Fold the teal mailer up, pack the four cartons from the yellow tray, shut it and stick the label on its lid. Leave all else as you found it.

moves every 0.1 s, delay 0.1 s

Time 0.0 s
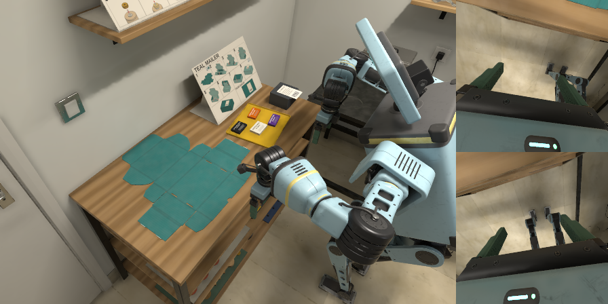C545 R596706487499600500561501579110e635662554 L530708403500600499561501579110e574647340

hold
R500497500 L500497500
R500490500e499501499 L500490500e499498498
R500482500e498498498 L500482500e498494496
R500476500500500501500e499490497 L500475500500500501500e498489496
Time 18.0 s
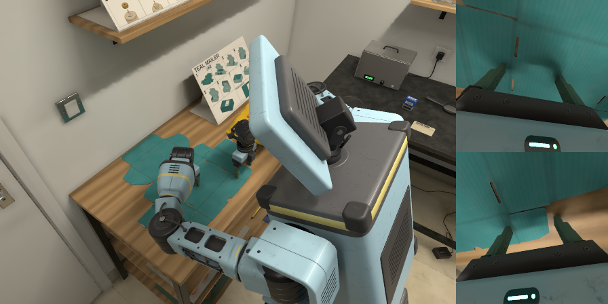C545 R516744471497600496559506580085e586673506 L460744439500600500559500580102e461682363

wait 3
R499502501
hold
hold
R496502498500499500500
R494502496
R493501494
R493501494
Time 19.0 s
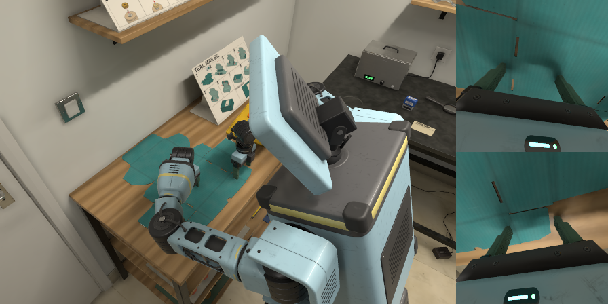C545 R515744470497600496559505581085e584673505 L460744439500600500559500580102e461682363

R495499496
R496496498
R496492497
R495489496
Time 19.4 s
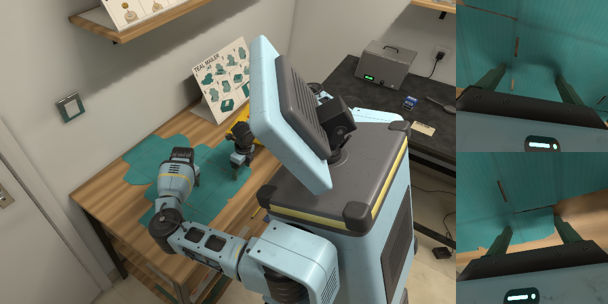C545 R514743469497600496559504581086e583673505 L460744439500600500559500580102e460682363

R494486494498500502500e498491501
R492484492496499503500
R491482491493499505500
R490482490490499507500
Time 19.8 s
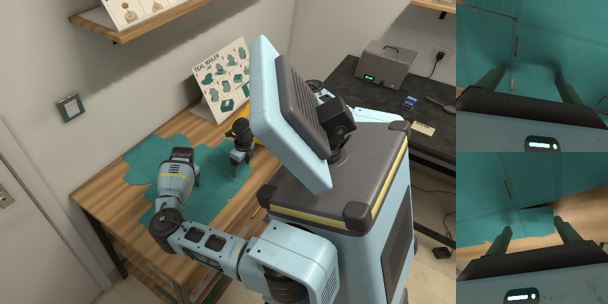C545 R513736467496600494559507581087e583669506 L460744439500600500559501580102e461682363

R489483489487500509500
R488484487486500510497
R487486484487499510500
R485491481490499508491
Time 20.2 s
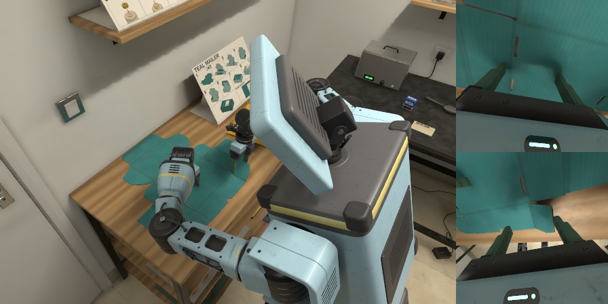C545 R510727464485597480558525578084e588669507 L460744439499600500559500580102e461682363

R482497478493499505500
R480504475495499503489
R480514475497499502500
R482521479498499501491e479510492 L500511500
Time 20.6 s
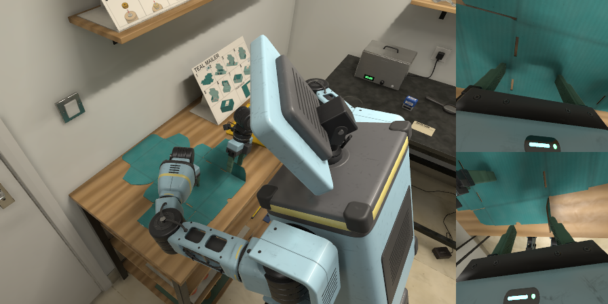C545 R504723454480594473555533576064e581670505 L460744439499600500559500580102e461682363

R486528485
R488525486498500501495
R492526489499500501500
R495526493
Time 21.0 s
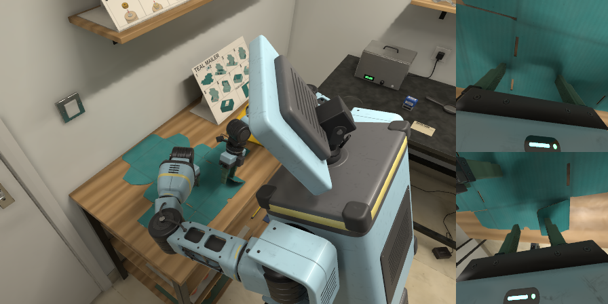C545 R498734447480594472555534576050e575676502 L460744439500600500559500580102e461682363

R497517497
R499503501500500500497
R500482503503500498500
R501462506506500496497e492474503
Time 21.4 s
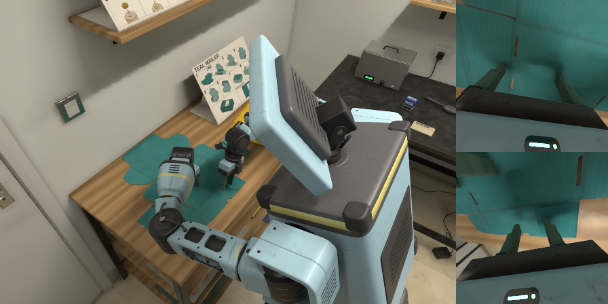C545 R498738446480594473555534576047e574676501 L460744439500600500559500580102e461682363

R506457513508500494500e493467504
R513464521510500492497
R520479530512500490500
R523494535513500490500
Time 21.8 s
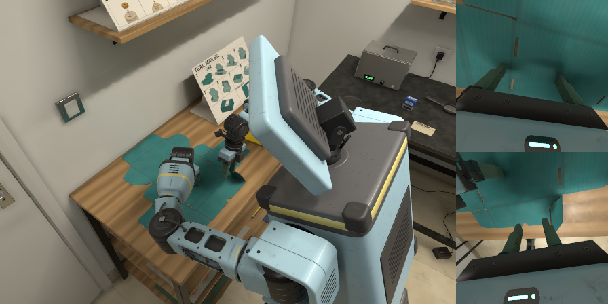C545 R502721453489598486558518580041e573664503 L460744439500600500559500580102e461682363

R519512530511500492500
R512525520507500495500
R506534510504500497500
R501534504e499512498
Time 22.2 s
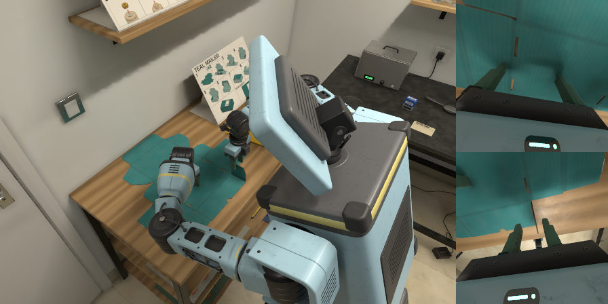C545 R510728463499600500559501581041e575666504 L460744439500600500559500580102e461682363

R500522501
R499508501
hold
R499501501500500500460
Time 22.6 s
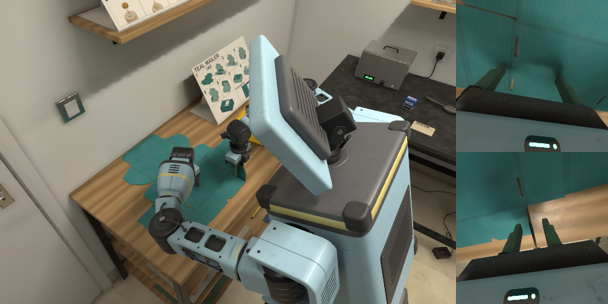C545 R510735464500600501559500581041e575668503 L460744439500600500559500580102e461682363

hold
hold
hold
hold
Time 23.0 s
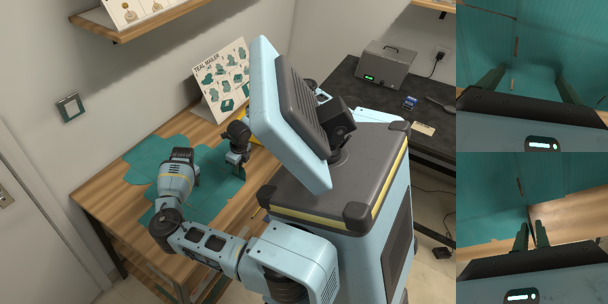C545 R510735463499600500559500581004e575668503 L460744439500600500559500581101e461682364

R501501502500500499500
hold
hold
L499498502500499499500
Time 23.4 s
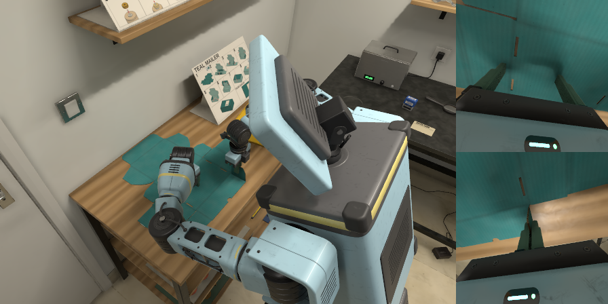C545 R509735463499600500559501581002e575668503 L460744439500600500559500581101e461682364

R502501501 L499486503
R504501494 L502485497501499500500
R507501486 L506493487
R509501481 L508500482
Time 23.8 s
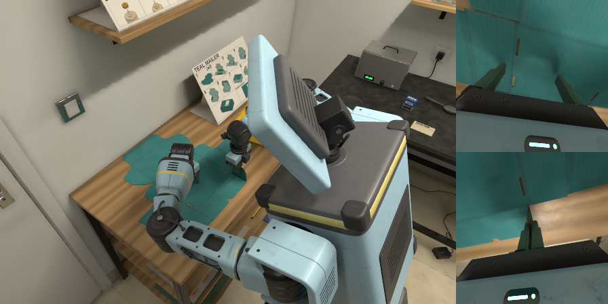C545 R511735461499600500559500581002e575668503 L461740438500600500558500581102e459681361

R509500481 L508500482
R508500482 L508500482
R507501483 L507501484
R505501489 L505507490500501500500e497501491
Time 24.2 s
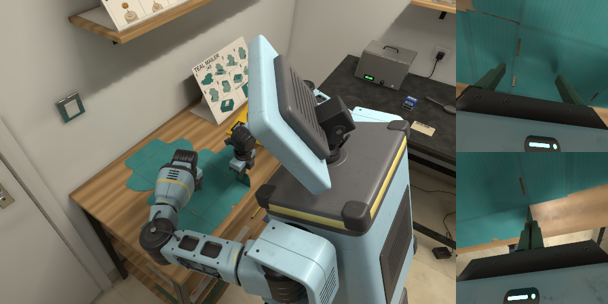C545 R514735453500600500559500581002e573670502 L464740430500600500558500581102e456682354

L502513496
L500514500
R500500500500500500533 L500512500
L500507500
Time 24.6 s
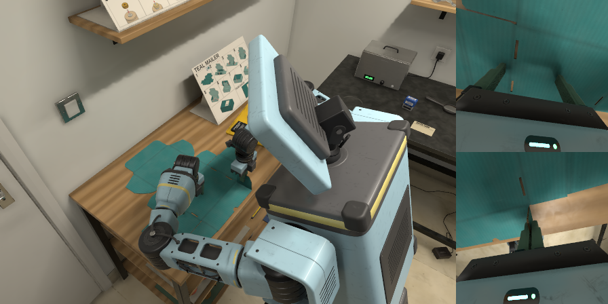C545 R515735452500600500559500581002e573670502 L465744429500600500559500581102e456683353

hold
R499501501
hold
hold
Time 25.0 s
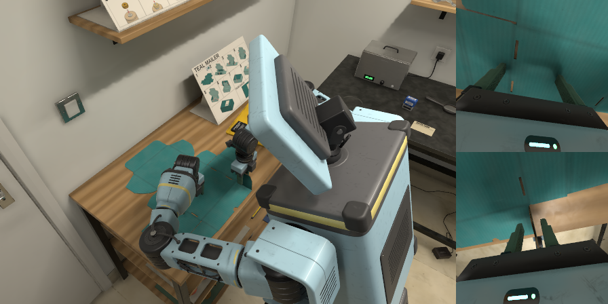C545 R515735452500600500559500581035e573670502 L465744429499600500559501581102e456683353

R499497500500500500505
R499478501
R496461504499500500512e500478503
R484469518e502480504
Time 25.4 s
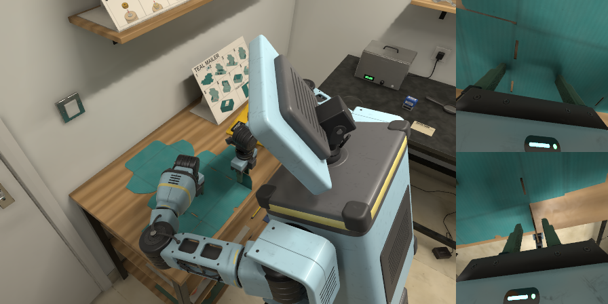C545 R514726452499600500559500581052e573665503 L465744429499600500559501581102e456683353

R473488532498500501512e502492502
R467500540497500501500e500499500
R466503540497500502509
R464506538
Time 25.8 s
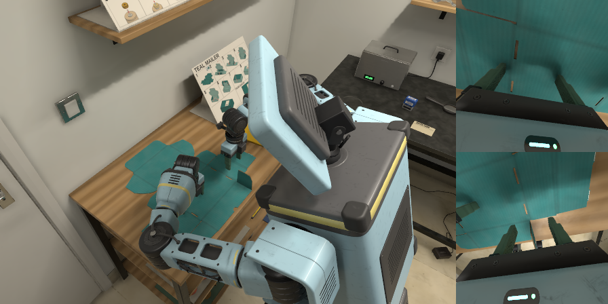C545 R502723468497600496559505581073e573663503 L465744429499600500559501581102e456683353

R463511537499500501506
R462515535
R462517534500500501506e475506486
R462518532501500501500
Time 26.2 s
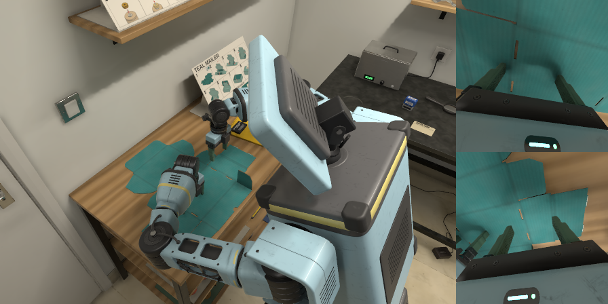C545 R488728482497600495559506581085e566666500 L465744429499600500559501581102e456683353

R464517530
R476512519
R490505507
hold
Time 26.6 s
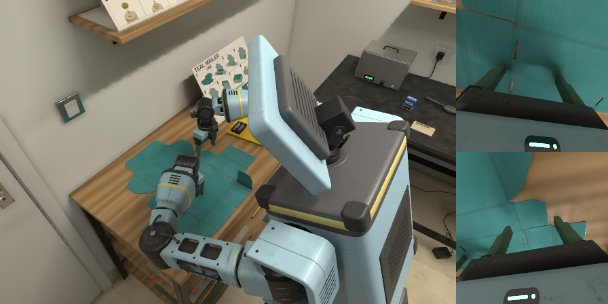C545 R476733492497600495559506581085e554669492 L465744429499600500559501581102e456683353

hold
hold
hold
R501516500
R502529500500501500500
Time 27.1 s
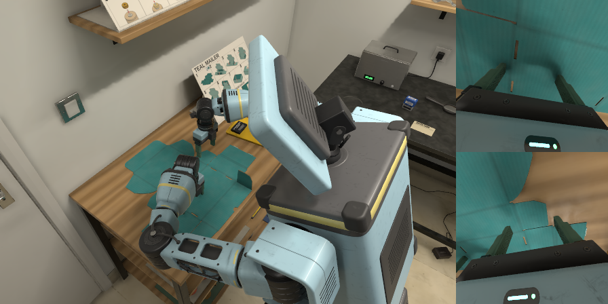C545 R476734492496600496559506581085e555670492 L465744429499600500559501581102e456683353

R502528500
R500517501
R499509501
hold
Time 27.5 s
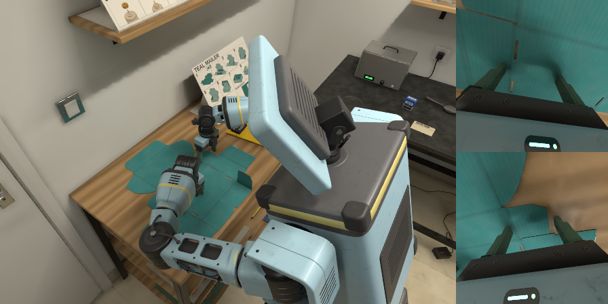C545 R477743492496600496559506580085e554674491 L465744429499600500559501581102e456683353

hold
L500508500
L500510500
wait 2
R498502496499499500500
